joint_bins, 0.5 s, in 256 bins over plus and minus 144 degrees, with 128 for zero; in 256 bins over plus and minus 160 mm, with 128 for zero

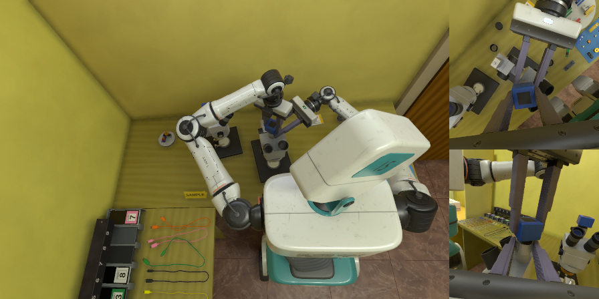R joints 59 13 -56 68 -49 80 -79, 421 115 298, -50 85 -16, 86 50 1, 36. L joints 105 32 -81 102 -74 104 -142, 418 119 343, 1 0 -100, -57 -82 0, 45. Torso joints 374. Base. Camera -135 156 1240, 45 15 -88, 2 -99 -16

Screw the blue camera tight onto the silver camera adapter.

128 128 128 128 128 128 128 64 130 128 125 128 129 126 133 144 128 128 128 128
